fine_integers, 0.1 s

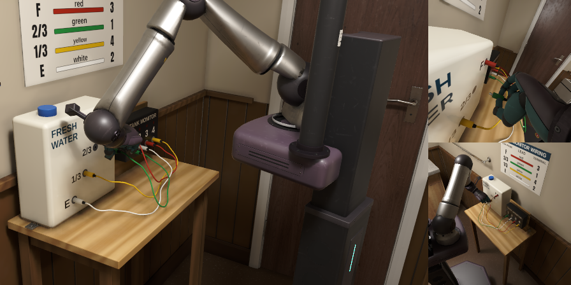R 423 294 965, 44 -20 -87, 20 -93 31, 1, tips 18 36 106, 19 57 108, 7 46 62, -10 43 55, -22 42 50. Base. Camera -423 996 1420, 56 -75 -35, -78 -62 8
42347,29390,96517,27800,3880,6144,70,1795,3588,10588,1850,5725,10753,656,4592,6192,-1003,4321,5508,-2232,4164,4979,0,0,0

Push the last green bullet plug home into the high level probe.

43364,29608,96333,27849,3900,6003,49,1918,4813,9949,2144,4473,10048,658,4589,6201,-1029,4271,5434,-2198,4158,4990,5,4,1
